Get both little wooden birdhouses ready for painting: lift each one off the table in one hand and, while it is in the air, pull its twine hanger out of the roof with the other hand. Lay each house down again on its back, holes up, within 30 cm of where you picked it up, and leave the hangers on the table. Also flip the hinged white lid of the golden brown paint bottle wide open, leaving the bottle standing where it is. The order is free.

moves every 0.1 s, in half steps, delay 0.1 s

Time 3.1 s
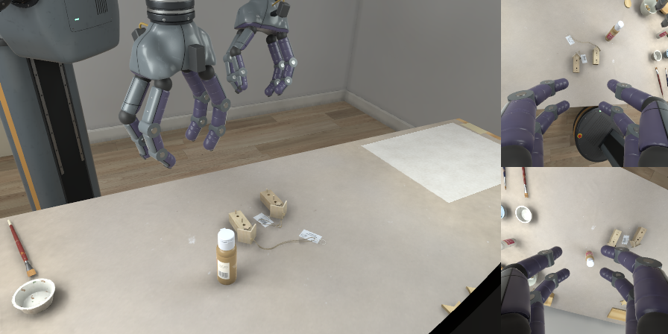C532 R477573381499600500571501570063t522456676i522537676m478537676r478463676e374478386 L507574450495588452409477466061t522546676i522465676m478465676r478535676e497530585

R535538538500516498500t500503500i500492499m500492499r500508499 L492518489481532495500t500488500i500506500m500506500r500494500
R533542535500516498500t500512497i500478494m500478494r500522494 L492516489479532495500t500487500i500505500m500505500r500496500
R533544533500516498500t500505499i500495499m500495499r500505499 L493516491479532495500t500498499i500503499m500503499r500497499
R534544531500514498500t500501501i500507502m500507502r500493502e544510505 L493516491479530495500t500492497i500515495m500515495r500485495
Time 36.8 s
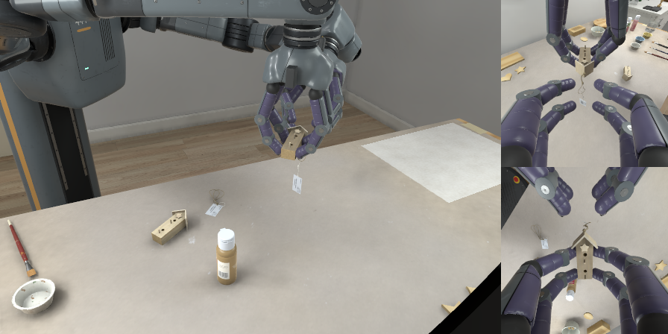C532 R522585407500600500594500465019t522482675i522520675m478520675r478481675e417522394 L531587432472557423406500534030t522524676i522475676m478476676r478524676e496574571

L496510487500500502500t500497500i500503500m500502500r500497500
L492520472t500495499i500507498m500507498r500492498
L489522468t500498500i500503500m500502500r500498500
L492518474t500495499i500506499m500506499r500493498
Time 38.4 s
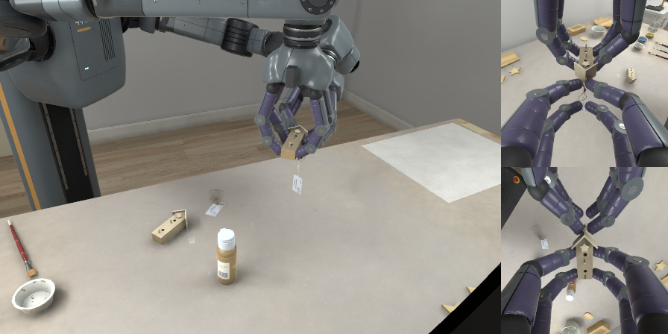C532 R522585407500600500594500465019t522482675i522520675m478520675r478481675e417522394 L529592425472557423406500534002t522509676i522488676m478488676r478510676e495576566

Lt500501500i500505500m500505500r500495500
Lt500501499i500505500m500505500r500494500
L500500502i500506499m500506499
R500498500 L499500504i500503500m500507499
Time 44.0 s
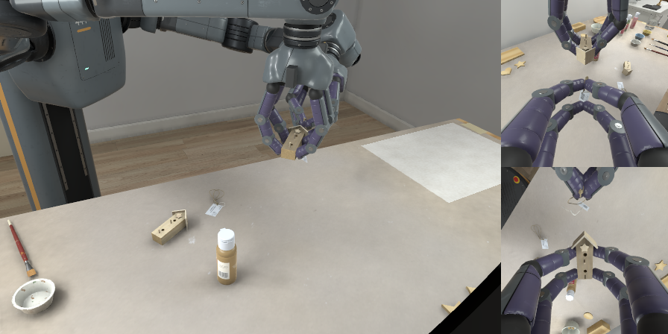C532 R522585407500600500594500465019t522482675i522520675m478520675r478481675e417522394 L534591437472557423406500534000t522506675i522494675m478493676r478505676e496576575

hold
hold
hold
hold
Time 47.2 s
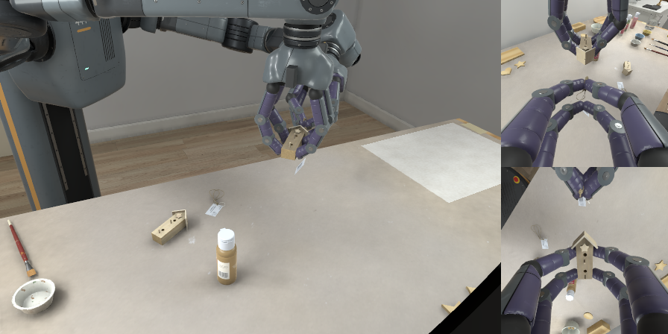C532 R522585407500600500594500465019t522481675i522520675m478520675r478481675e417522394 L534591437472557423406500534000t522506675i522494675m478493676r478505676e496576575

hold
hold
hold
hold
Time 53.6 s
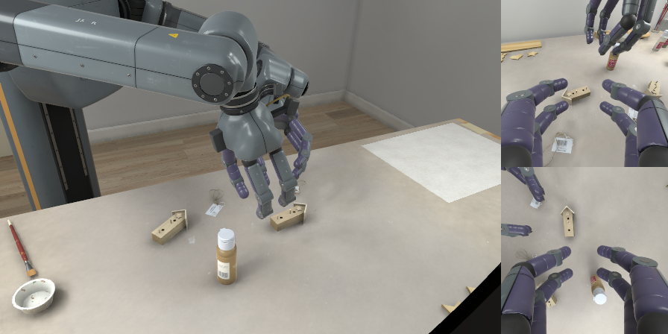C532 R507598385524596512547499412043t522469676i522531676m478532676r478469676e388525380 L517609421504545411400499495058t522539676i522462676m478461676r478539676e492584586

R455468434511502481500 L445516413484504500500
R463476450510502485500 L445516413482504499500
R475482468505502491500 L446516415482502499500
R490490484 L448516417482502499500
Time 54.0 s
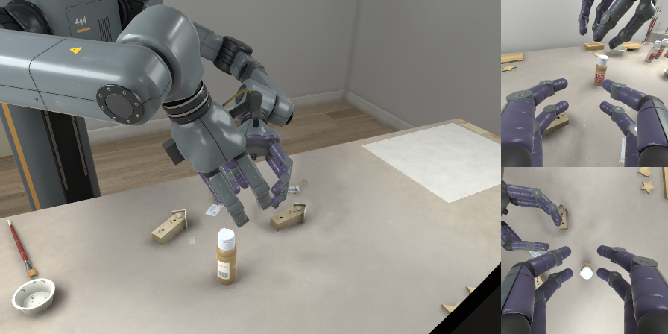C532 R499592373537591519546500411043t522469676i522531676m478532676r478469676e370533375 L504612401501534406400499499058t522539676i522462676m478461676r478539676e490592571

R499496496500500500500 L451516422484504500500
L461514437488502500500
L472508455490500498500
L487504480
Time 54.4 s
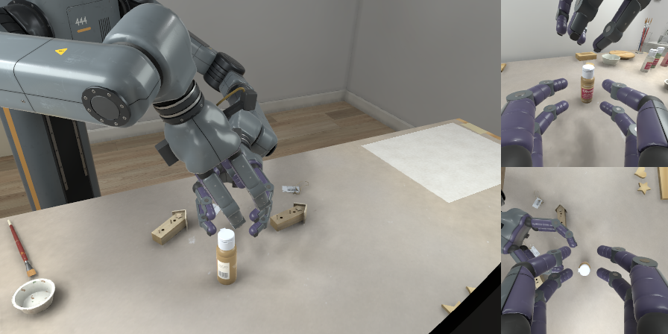C532 R498591371538591519546500411043t522469676i522531676m478532676r478469676e368534375 L494614384499523403400500501058t522539676i522462676m478461676r478539676e482604554

L497500495
hold
hold
R498506500 L498514484t500496500i500504500m500504500r500496500
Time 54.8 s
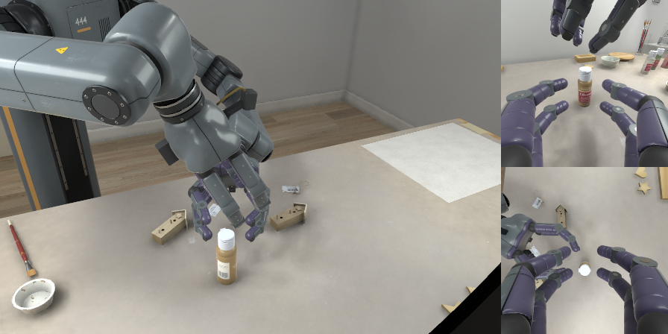C532 R498591372537591519546500411043t522469676i522531676m478532676r478469676e368534375 L494614384499522403400500501058t522539676i522462676m478461676r478539676e481604553

R498514502 L499526465t500494499i500509498m500509498r500491498
R500518500 L498526459498500502500t500497500i500503500m500503500r500497500
R500516500 L500520462t500493499i500510498m500510498r500489498
R498512502 L501514468t500501501i500498501m500498501r500502501
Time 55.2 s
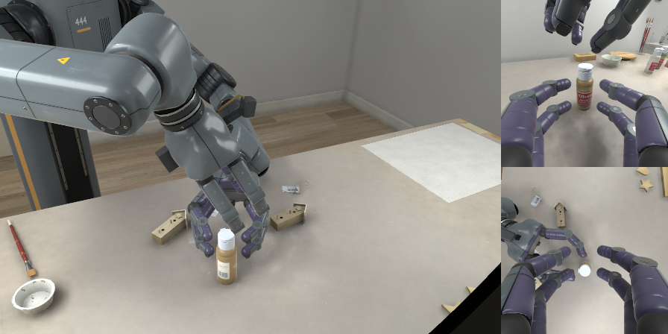C532 R498594372537591519546500411043t522469676i522531676m478532676r478469676e368534375 L494619377498522402400499502047t522534676i522467675m478467675r478533675e476608547

R498510502 L500508474
L500504484
R500500500502500500500 Lt500501500
hold
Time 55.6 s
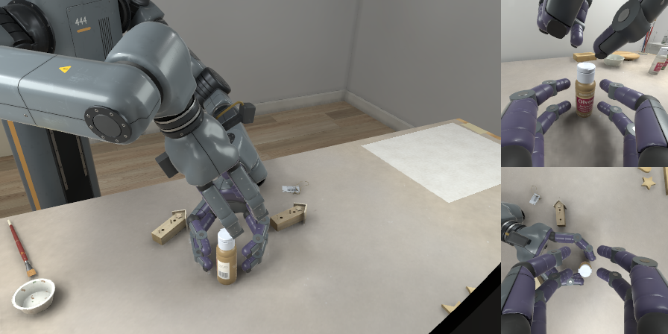C532 R497596372537591519546500411043t522469676i522531676m478532676r478469676e368535375 L494621371499521402400499501049t522535676i522466676m478466676r478534676e472610540

Lt500495500i500505500m500504500r500495500
R500500500 Lt500487500i500512500m500512500r500488500
Lt500487500i500512500m500512500r500487500
Li500511500m500512500r500488500
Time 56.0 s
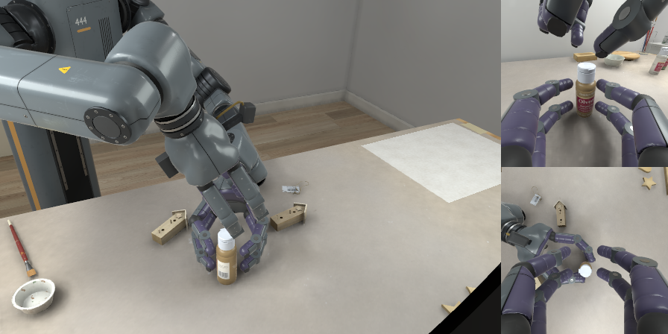C532 R498596372537591520546501411043t522469676i522531676m478532676r478469676e368535375 L494621372499521402400499501033t522526676i522474676m478473676r478527676e472610540

Lt500499500i500501500m500505500r500494500
Lt500487495i500517493m500515494r500484494
Lt500476490i500532485m500530486r500469485
Lt500471486i500539480m500538480r500462479
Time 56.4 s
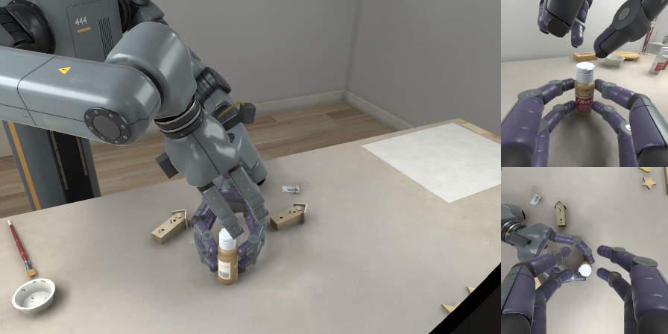C532 R498596372537591520546501411043t522469676i522531676m478532676r478469676e368535375 L494621372499521402400499501027t522523676i522476676m478477676r478522677e473610540

Li500539480
Lt500471486i500540480m500538480r500462480
L500502500t500470486i500542478m500540479r500461479
Lt500469485i500543477m500541477r500460478
hold
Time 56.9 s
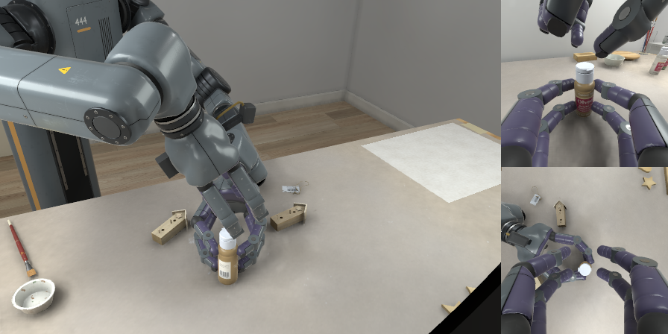C532 R498596372537591520546501411043t522469676i522531676m478532676r478469676e368535375 L494621372499521402400499501026t522522676i522477676m478478676r478521675e472610540

hold
R502516500498500500500
R504532501
R504536501
R502532500
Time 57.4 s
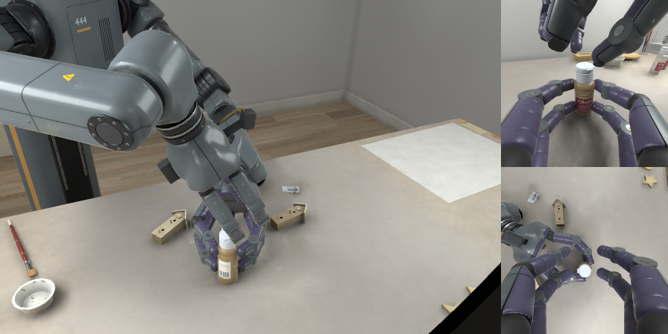C532 R498599372537591519546500411043t522469676i522531676m478532676r478469676e368535375 L494621372499521402400500501026t522521676i522477676m478478675r478521675e472610540

R500528502
R500526502
R500516500
hold
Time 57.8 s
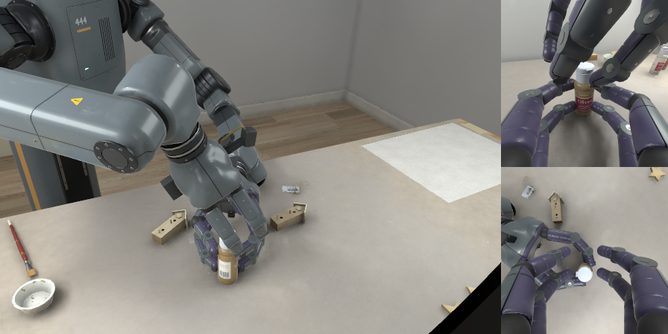C532 R498606372537591519546500411043t522469676i522531676m478532676r478469676e369537374 L494621372499521402400500501026t522521676i522477676m478478675r478521675e472610540

hold
Rt500504500i500496500m500496500r500504500
Rt500512500i500488500m500488500r500512500
Rt500512500i500488500m500488500r500512500
Rt500511500i500489500m500488500r500512500
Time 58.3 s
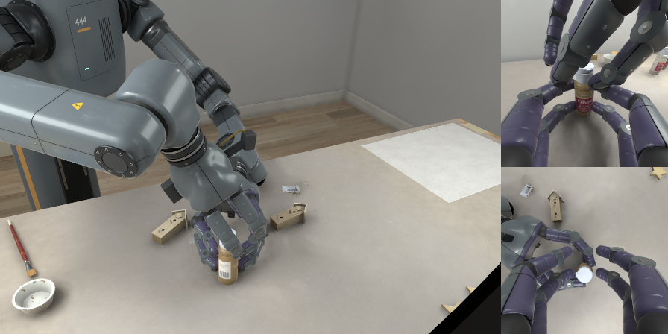C532 R498606372537591519546500411034t522474676i522527676m478527676r478473676e369537374 L494621372499521402400500501026t522521676i522477676m478478675r478521675e472610540

Rt500503499i500495499m500496499r500505499
Rt500504497i500493496m500491496r500509496
R500500500t500506496i500489494m500486493r500514493
R500494500m500486494r500514494
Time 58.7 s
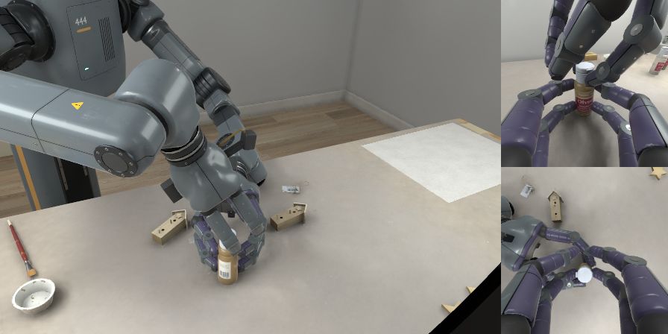C532 R498606372537591519546500411013t522484675i522516675m478521676r478479676e369537374 L494621372499521402400500501026t522521676i522477676m478478675r478521675e472610540

R500488500i500495498
R500484500t500501500
R500480500
R500478500
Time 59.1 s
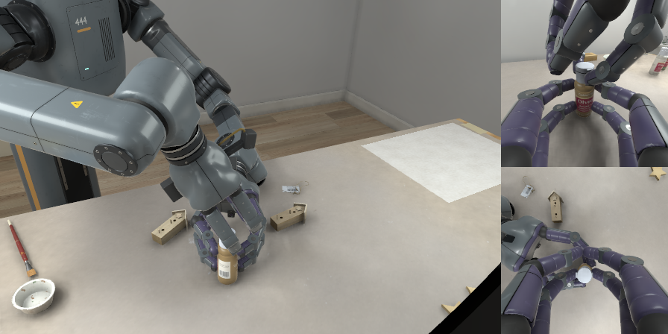C532 R498605372537591519546500411000t522489672i522508670m478520675r478479676e369536374 L494620371499521402400500501026t522522676i522477675m478478675r478521675e472610540

R502478500
R503482496t500496501i500504502m500491496r500509496
R505484491t500490503i500513504m500500499r500501499
R504496486t500486503i500518505m500507501r500492501
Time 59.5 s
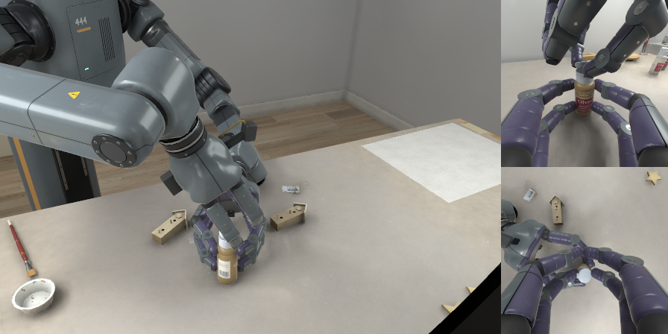C532 R499602372538590519546500411001t522488673i522508671m478519675r478482674e369536375 L494621371499521402400500501026t522522676i522477675m478478675r478521675e472610540

R506500487m500511503r500488503
R507496483t500494501e508504499
R509494479
R512498476m500501500r500499500
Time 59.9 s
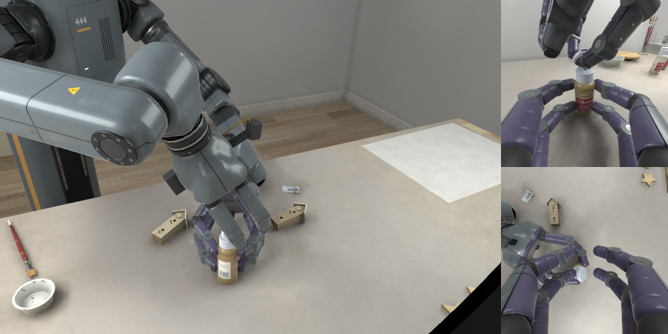C532 R500600368537591519546500411031t522474676i522525676m478526676r478474676e371535375 L494621372499521402400499501026t522522676i522477675m478479675r478521675e472610540

R514500472i500501500
R514500472e519484505
R512500476e519484505
R508498487e510492503
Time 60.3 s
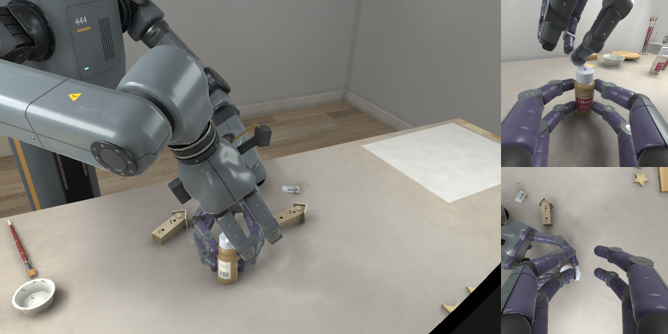C532 R503600362537591520546500411034t522473676i522526676m478527676r478473676e376534375 L494621372499521402400499501026t522522676i522477675m478479675r478521675e472610540

hold
hold
R500500500
R500498500t500496500i500504500m500504500r500496500 Lt500476490i500534485m500532485r500468485
R500488500t500487500i500513500m500513500r500488500 Lt500492497i500512496m500512496r500488496
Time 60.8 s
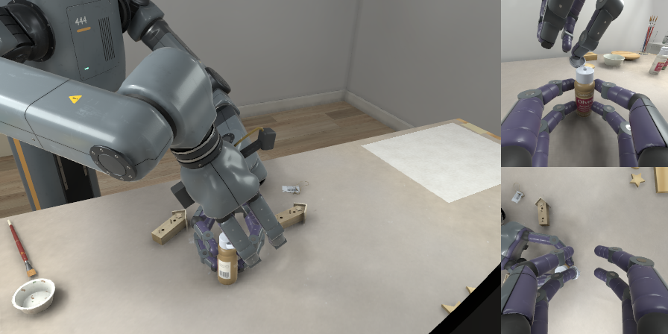C532 R504600361537591519546500411034t522473676i522527676m478527676r478473676e377533376 L494621372499521402400499501026t522522676i522477675m478478675r478521675e472610540

R500478500r500488500 Lt500501500i500499500m500499500r500501500
R500470502 Lt500502500i500498500m500498500r500502500
R495468503 Lt500503500i500497500m500497500r500502500
R489468506 Lt500503500i500497500m500497500r500503500
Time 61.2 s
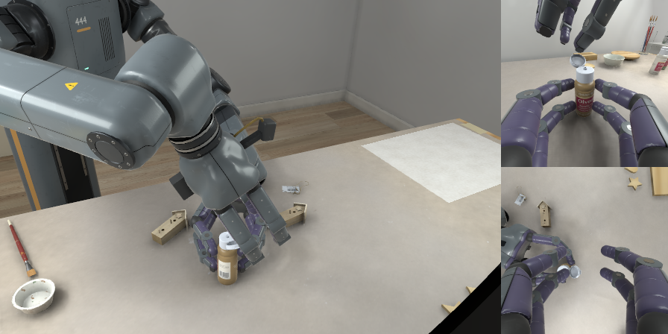C532 R504596361538591519546500411058t522461676i522538676m478539676r478462676e377531376 L494621372499521402400499501031t522524676i522475676m478476676r478523676e472610540

R484466512 Lt500511500i500489500m500489500r500513500
R477464519 Lt500512500i500489500m500487500r500514500
R472462522500500500500
R468460523 Li500496500
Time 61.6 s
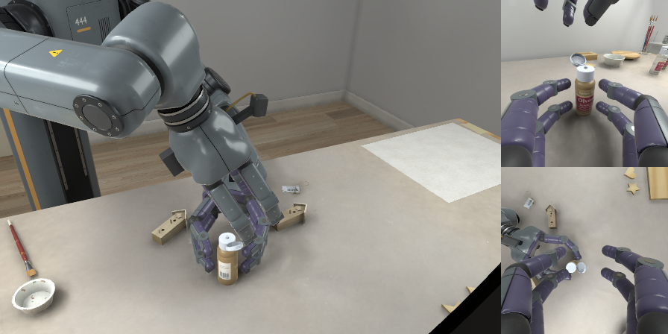C532 R500588363538591519546500411059t522461676i522539676m478539676r478461676e372530376 L494621372499521402400499501050t522535676i522465676m478467676r478534676e472610540

R468460525 L499498504
R470462524 L501494522
R472464522 L502490541
R475468520 L502486551
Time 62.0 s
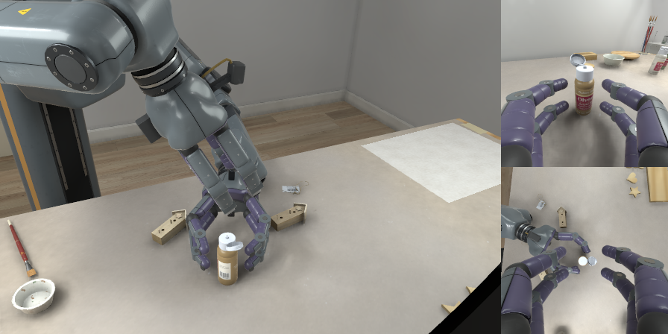C532 R493579368538591519546499411059t522461676i522539676m478540676r478461676e365531376 L494621374499521402400499501057t522538676i522462676m478462676r478539676e473610542

R479474517 L500480553
R484482512 L500468555
R489486508 L499454557
L501444557
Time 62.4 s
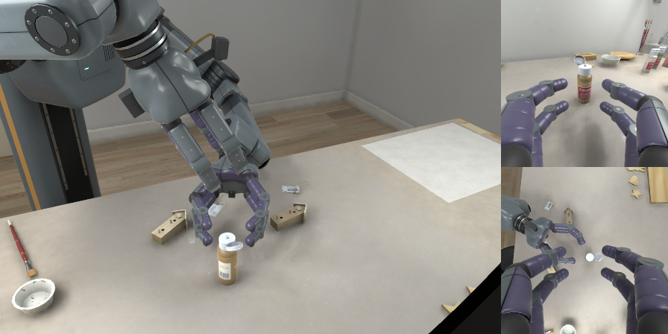C532 R489574372538591519546499411059t522461676i522539676m478540676r478461676e360532376 L494616385499521402400500500057t522538676i522462676m478462676r478539676e480607555

L500444553
L500452542e526462542
R500500500 L500466528
L500482514
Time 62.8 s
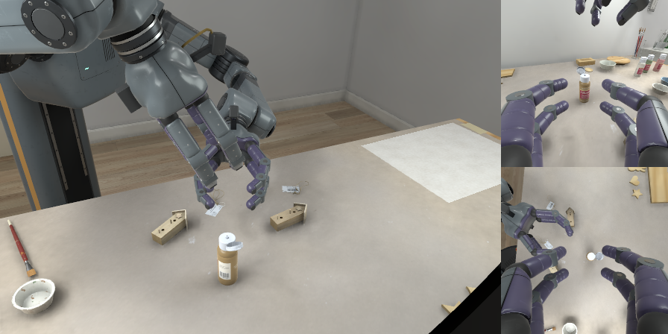C532 R488573372538591519546500411059t522461676i522539676m478540676r478461676e360532376 L494605397499521402400500500057t522538676i522462676m478462676r478539676e487597567

hold
hold
hold
hold
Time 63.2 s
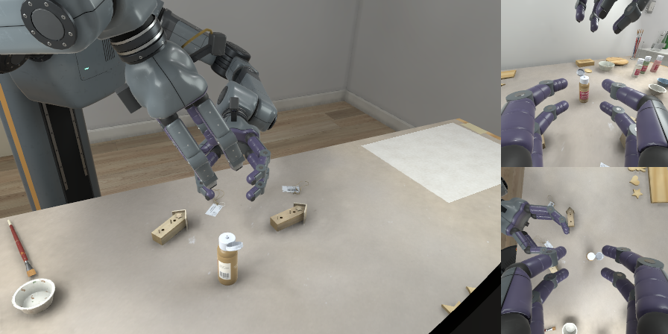C532 R488573372537591519546500411059t522461676i522539676m478540676r478461676e360532376 L494603399499521402400499501057t522538676i522462676m478462676r478539676e488596569

hold
hold
hold
hold
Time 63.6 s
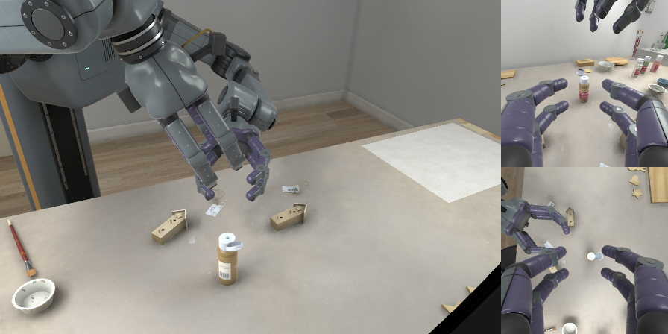C532 R488573372538591519546500411059t522461676i522539676m478540676r478461676e360532376 L494603399499521402400499501057t522538676i522462676m478462676r478539676e488596569

hold
hold
hold
hold
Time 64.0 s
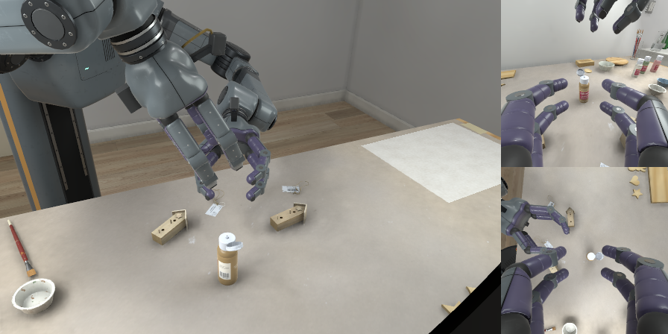C532 R488573372538591519546500411059t522461676i522539676m478540676r478461676e360532376 L494603399499521402400499501057t522538676i522462676m478462676r478539676e488596569

done
